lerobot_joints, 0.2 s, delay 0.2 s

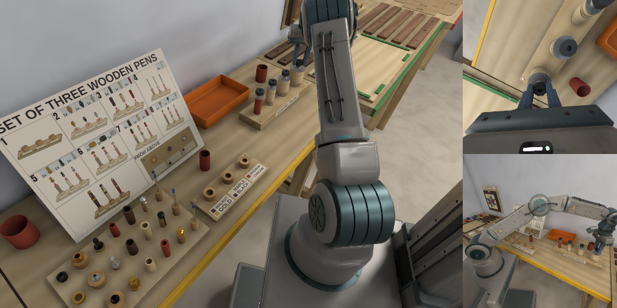R joints 70 55 -23 54 20 74 170, 174 -665 981, 1 -1 -100, 98 19 0, 25. Torso joints 524. Base. Camera 217 312 1495, 12 -67 -73, -97 -23 5
{"j1.pos": 70.5, "j2.pos": 54.9, "j3.pos": -22.8, "j4.pos": 53.8, "j5.pos": 19.6, "j6.pos": 73.9, "j7.pos": 169.5, "grip.pos": 23, "t1.pos": 524.0, "forward.pos": 0.0, "left.pos": 0.0, "turn_left.pos": 0.0}

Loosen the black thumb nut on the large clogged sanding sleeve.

{"j1.pos": 71.7, "j2.pos": 54.7, "j3.pos": -20.4, "j4.pos": 53.6, "j5.pos": 17.7, "j6.pos": 73.8, "j7.pos": 157.8, "grip.pos": 0, "t1.pos": 524.0, "forward.pos": 0.0, "left.pos": 0.0, "turn_left.pos": 0.0}
